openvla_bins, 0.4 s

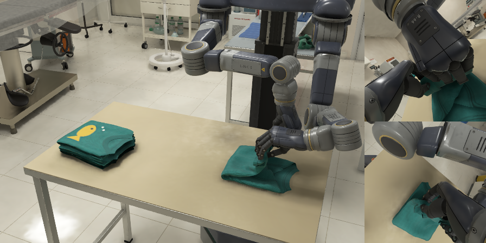R 289 54 1234, -46 66 59, 79 61 -7, 2, tips 15 41 123, 21 58 126, 4 58 126, -13 52 122, -27 53 109. L 244 95 1159, -47 66 59, 78 62 -7, 4, tips 16 -41 122, 21 -60 125, 4 -60 126, -13 -54 121, -28 -55 109. Base. Camera 729, -1 -88 -47

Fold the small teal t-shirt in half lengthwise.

127 128 128 128 128 128 0 128 128 128 128 128 128 128 128 128 128 128 128 128 128 128 127 128 128 128 128 128 0 128 128 128 128 128 128 128 128 128 128 128 128 128 128 128 128 128 128
